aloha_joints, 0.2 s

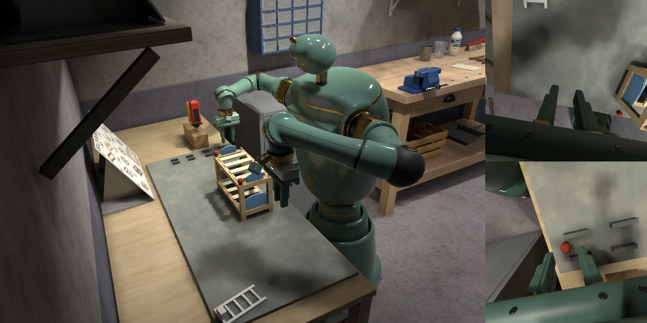R joints 133 100 -120 135 -132 113 -90, 339 -406 64, 0 0 -100, 100 -1 0, 35. L joints 125 63 -93 113 -119 126 7, 463 303 202, 0 0 -100, -1 -100 0, 24. Torso joints 211. Base. Camera 852 991 763, -33 -81 -48, -91 41 -7
[2.185, 1.096, -1.618, 1.972, -2.078, 2.196, 0.114, 0.22, 2.322, 1.741, -2.093, 2.361, -2.297, 1.972, -1.565, 0.32, 0.211, 0.000, 0.000, 0.000]

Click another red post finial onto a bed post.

[2.187, 1.105, -1.627, 1.975, -2.089, 2.199, 0.103, 0.22, 2.316, 1.743, -2.094, 2.362, -2.303, 1.970, -1.565, 0.32, 0.211, 0.000, 0.000, 0.000]
